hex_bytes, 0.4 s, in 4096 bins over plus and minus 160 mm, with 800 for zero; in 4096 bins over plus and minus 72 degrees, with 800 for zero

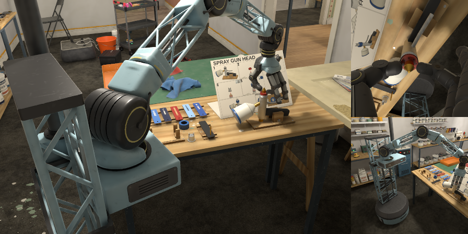R 388 655 1372, -1 100 0, 64 0 -77, 25, tips 0 -25 157, 30 97 175, 0 23 160, -30 102 174. Base. Camera 1628, -2 49 87, 100 4 0

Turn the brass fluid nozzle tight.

80E8027F680180C6CED8380080D80C8008B777D80080080080089478A800800800
